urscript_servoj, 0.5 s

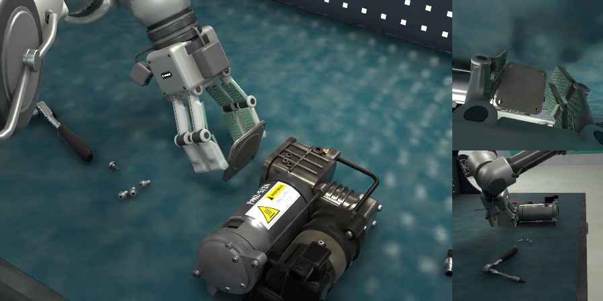R joints -74 72 41 -27 86 -51, 624 567 53, 36 -40 -84, 74 67 0, 69. Camera 475 -115 576, 17 78 -61, 98 -19 3
servoj([-1.2958, 1.2571, 0.7138, -0.4795, 1.5054, -0.8903])
rq_move(98)

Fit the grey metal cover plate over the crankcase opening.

servoj([-1.3026, 1.3383, 0.6477, -0.5812, 1.5841, -0.9534])
rq_move(125)
